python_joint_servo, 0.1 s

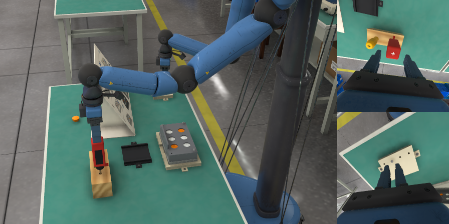R joints 18 -1 106 0 -105 -12, 408 -321 77, 0 1 -100, 10 100 1, 17. L joints 15 50 59 0 -108 -6, 672 376 255, 0 0 -100, -16 99 0, 64. Torso joints 756. Base. Camera 486 1501 1089, -4 -83 -56, -100 5 1
right.servo_j([0.313, -0.024, 1.850, 0.004, -1.829, -0.214])
right.gripper.move(0.017)
left.servo_j([0.265, 0.865, 1.030, -0.002, -1.890, -0.109])
left.gripper.move(0.064)
torso.move(0.756)
base.move(0.000, 0.000, 0.000)

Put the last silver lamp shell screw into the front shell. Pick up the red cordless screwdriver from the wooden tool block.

right.servo_j([0.315, -0.025, 1.834, -0.001, -1.809, -0.218])
